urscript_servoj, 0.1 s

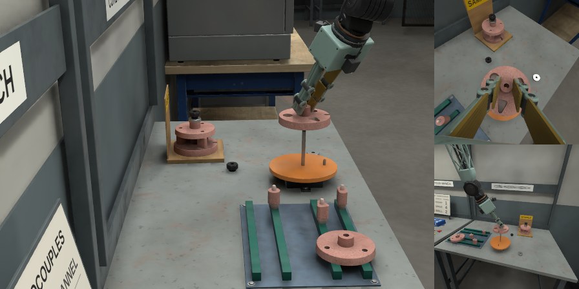R joints 27 39 122 -129 18 -26, 713 -440 218, 33 -44 -83, -81 -59 -1, 30. Torso joints 280. Base. Camera 943 1118 683, 0 -94 -35, -100 0 -2
servoj([0.4702, 0.6835, 2.1285, -2.2555, 0.3226, -0.4569])
rq_move(212)
set_torso([0.280])
set_base([0.000, 0.000, 0.0000])

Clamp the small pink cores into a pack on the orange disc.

servoj([0.4702, 0.6890, 2.1314, -2.2846, 0.3311, -0.4283])
rq_move(226)
